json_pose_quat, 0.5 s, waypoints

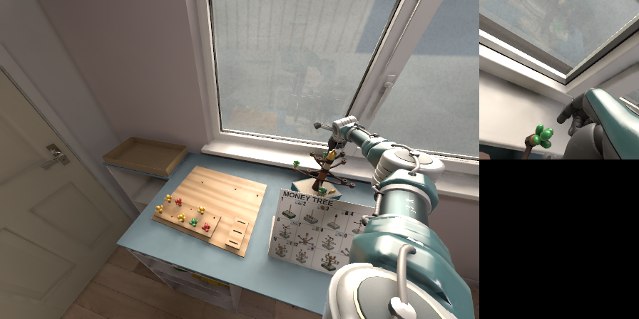R 465 -784 1109, -3 -2 -100, 46 -89 0, 29, tips 15 16 124, 15 78 125, 6 44 74, -10 41 66, -21 39 59. Base. Head -30 40. Camera 127 -51 1614, 66 -38 -64, -50 -87 0
{"arm": {"position": [0.465, -0.784, 1.109], "rotation": [0.005, 0.972, 0.235, -0.015], "gripper": 0.029, "thumb": [0.015, 0.016, 0.124], "index": [0.015, 0.078, 0.125], "middle": [0.006, 0.044, 0.074], "ring": [-0.010, 0.041, 0.066], "little": [-0.021, 0.039, 0.059]}, "base": [0.000, 0.000, 0.000], "head": [-0.524, 0.697]}

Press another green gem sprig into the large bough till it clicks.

{"arm": {"position": [0.475, -0.779, 1.089], "rotation": [0.002, 0.947, 0.322, -0.018], "gripper": 0.030, "middle": [0.006, 0.044, 0.075]}}
